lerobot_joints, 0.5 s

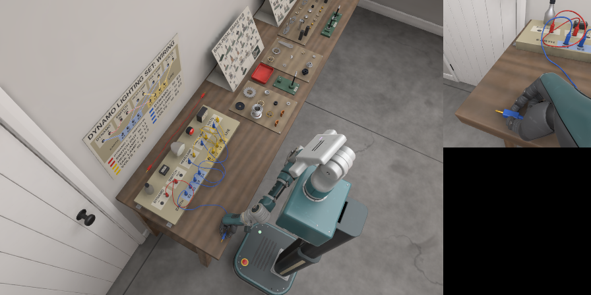R joints 10 25 -82 109 -27 -53 107, 276 147 -16, 0 58 -82, 100 3 2, 2, tips 16 33 124, 17 56 126, 6 44 69, -10 40 61, -21 40 55. Torso joints 876. Base. Camera 161 444 1482, 21 -41 -89, -87 -49 2
{"j1.pos": 10.1, "j2.pos": 25.2, "j3.pos": -81.6, "j4.pos": 109.4, "j5.pos": -27.5, "j6.pos": -52.7, "j7.pos": 107.3, "grip.pos": 2, "thumb_x.pos": 16.2, "thumb_y.pos": 33.4, "thumb_z.pos": 124.2, "index_x.pos": 16.5, "index_y.pos": 56.1, "index_z.pos": 125.7, "middle_x.pos": 6.2, "middle_y.pos": 43.8, "middle_z.pos": 68.6, "ring_x.pos": -9.6, "ring_y.pos": 40.1, "ring_z.pos": 60.6, "little_x.pos": -21.1, "little_y.pos": 39.5, "little_z.pos": 54.6, "t1.pos": 875.6, "forward.pos": 0.0, "left.pos": 0.0, "turn_left.pos": 0.0}

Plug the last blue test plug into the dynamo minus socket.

{"j1.pos": 11.3, "j2.pos": 26.1, "j3.pos": -81.8, "j4.pos": 112.9, "j5.pos": -25.4, "j6.pos": -55.7, "j7.pos": 103.9, "grip.pos": 0, "thumb_x.pos": 16.2, "thumb_y.pos": 39.7, "thumb_z.pos": 122.4, "index_x.pos": 17.5, "index_y.pos": 49.5, "index_z.pos": 123.5, "middle_x.pos": 6.2, "middle_y.pos": 44.8, "middle_z.pos": 65.5, "ring_x.pos": -10.6, "ring_y.pos": 41.8, "ring_z.pos": 58.0, "little_x.pos": -21.1, "little_y.pos": 40.5, "little_z.pos": 52.9, "t1.pos": 875.6, "forward.pos": 0.0, "left.pos": -0.2, "turn_left.pos": 0.0}
